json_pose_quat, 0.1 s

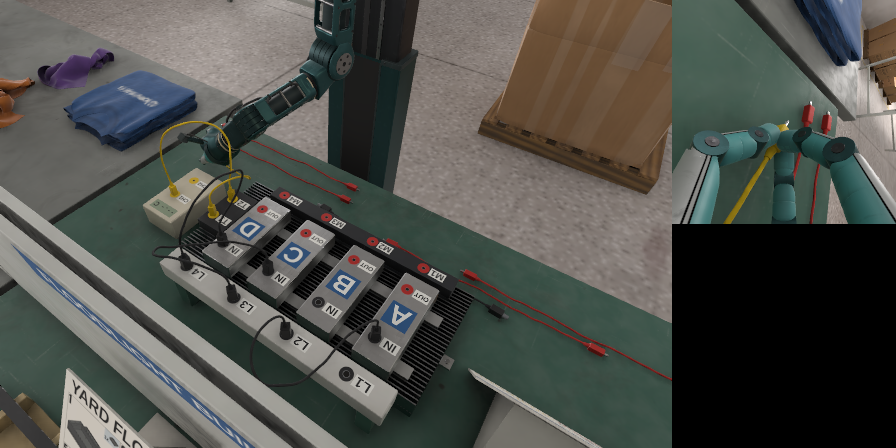R 316 -238 47, -36 -74 -57, -90 12 41, 2, tips 0 -13 151, 1 1 149, -12 7 151. Base. Camera 918 547 769, -57 -36 -74, -55 83 3
{"arm": {"position": [0.316, -0.238, 0.047], "rotation": [0.444, 0.650, -0.602, 0.135], "gripper": 0.002, "thumb": [0.000, -0.013, 0.151], "index": [0.001, 0.001, 0.149], "middle": [-0.012, 0.007, 0.151]}, "base": [0.000, 0.000, 0.000]}

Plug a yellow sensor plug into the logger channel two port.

{"arm": {"position": [0.315, -0.238, 0.057], "rotation": [0.432, 0.645, -0.615, 0.137], "gripper": 0.008, "thumb": [0.000, 0.006, 0.140], "index": [-0.014, -0.008, 0.137], "middle": [0.012, -0.009, 0.133]}}
